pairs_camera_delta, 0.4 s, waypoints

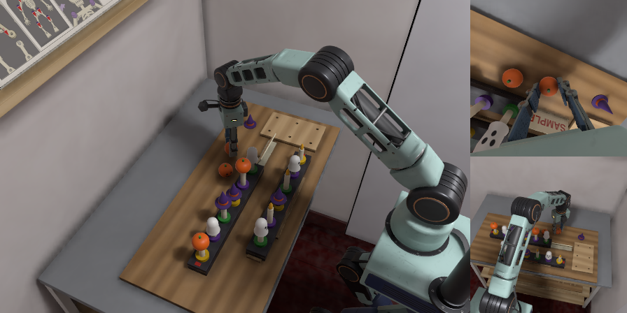R -13 -36 1368, 1 68 73, -24 -71 66, 42. Base. Camera 1035, -1 -68 -73

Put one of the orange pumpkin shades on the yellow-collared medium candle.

position x=+42 y=-39 z=-58 rotation rx=+0.0 ry=+7.1 rz=+7.3 grip=-6 | base forward=+0 left=+0 turn_left=+0.0
